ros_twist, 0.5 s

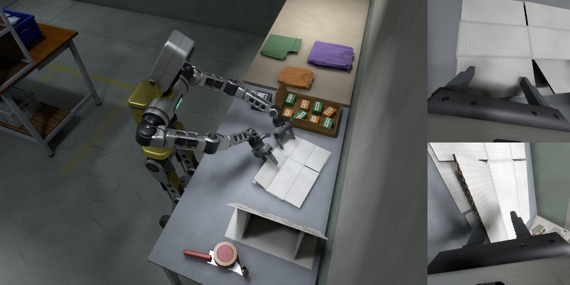R 600 53 52, 71 -22 -67, 64 -21 74, 50. L 657 247 25, 54 -34 -77, -50 -87 3, 100. Base. Camera 645 -933 1411, -23 59 -77, 95 32 -4

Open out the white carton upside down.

right_twist: {linear: {x: -0.001, y: 0.001, z: 0.000}, angular: {x: 0.00, y: 0.01, z: 0.00}}
right_gripper: {position: 0.000}
left_twist: {linear: {x: 0.000, y: 0.000, z: 0.000}, angular: {x: 0.00, y: 0.00, z: 0.00}}
left_gripper: {position: 0.100}
cmd_vel: {linear: {x: 0.000, y: 0.000}, angular: {z: 0.000}}
